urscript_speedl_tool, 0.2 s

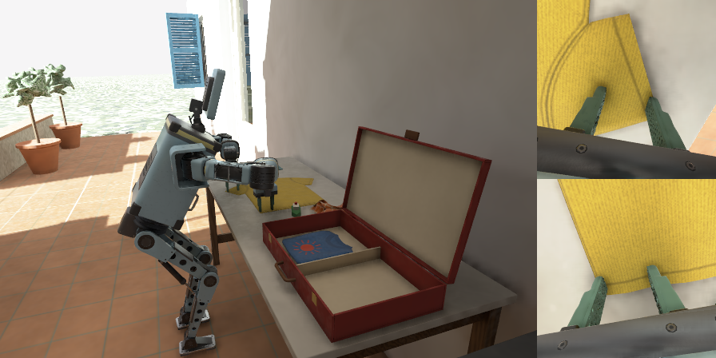R -33 665 1565, 1 100 0, 95 -1 32, 50. L -227 665 1865, 0 100 -1, -95 0 -31, 50. Base. Camera 1480, -1 31 95, 100 3 0

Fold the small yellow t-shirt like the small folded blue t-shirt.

speedl(in_tool([0.000, 0.006, 0.000, 0.00, 0.00, 0.00]), a=5) # right
rq_move(149) # right
speedl(in_tool([0.001, -0.007, -0.002, 0.00, -0.01, 0.00]), a=5) # left
rq_move(148) # left
set_base([0.000, 0.000, 0.00])
